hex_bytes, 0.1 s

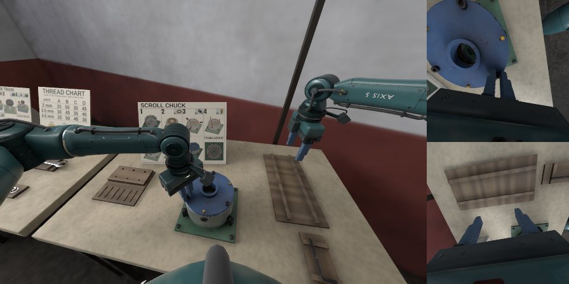R 283 321 386, 0 100 0, -6 0 -100, 71. L -82 399 259, 1 100 -1, -73 0 -68, 11. Base. Camera 522, 0 60 80, 100 0 0

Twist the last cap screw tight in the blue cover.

80080080080080080059F7FE8058037F47FFACAFFF800800800
